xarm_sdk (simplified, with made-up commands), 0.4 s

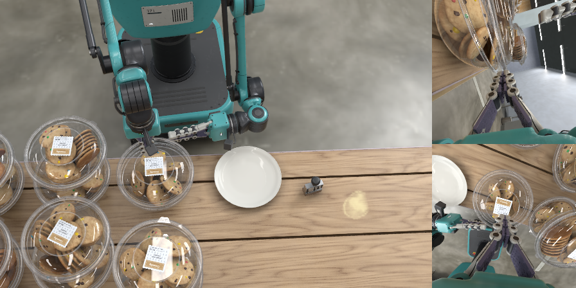R 720 -104 236, 0 0 -100, 0 -100 0, 0. L 613 -31 98, 10 -99 3, -4 2 100, 0. Camera 1351 -24 1435, -46 7 -89, 15 99 0
right.set_servo_cartesian([719.9, -103.8, 236.2, 179.8, 0.1, -0.2])
right.set_gripper_position(0)
left.set_servo_cartesian([613.4, -31.3, 98.3, 88.4, -2.2, 6.1])
left.set_gripper_position(0)

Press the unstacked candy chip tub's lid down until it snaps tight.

right.set_servo_cartesian([724.2, -97.6, 180.9, 179.9, 0.1, -0.2])
left.set_servo_cartesian([612.8, -31.1, 78.2, 90.1, -0.2, 6.0])
